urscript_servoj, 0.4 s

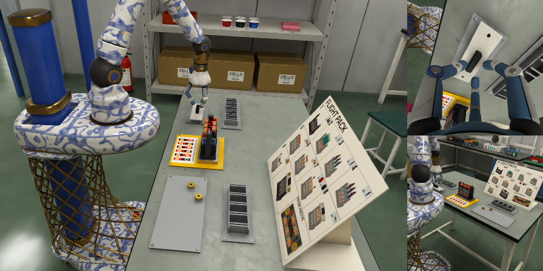R joints -48 24 -15 121 11 36 26, 374 222 61, 0 0 -100, 100 -2 0, 34, tips 0 -25 147, 22 13 147, -22 13 146. Torso joints 527. Base. Camera 439 -1007 658, -3 85 -53, 100 6 4
servoj([-0.8420, 0.4224, -0.2657, 2.1153, 0.1891, 0.6278, 0.4599])
rq_move(194)
set_thumb([0.000, -0.025, 0.147])
set_index([0.022, 0.013, 0.147])
set_middle([-0.022, 0.013, 0.146])
set_torso([0.527])
set_base([0.000, 0.000, 0.0000])

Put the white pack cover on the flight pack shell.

servoj([-0.8339, 0.4621, -0.2521, 2.1214, 0.2077, 0.5833, 0.4569])
set_base([0.000, 0.000, -0.0001])
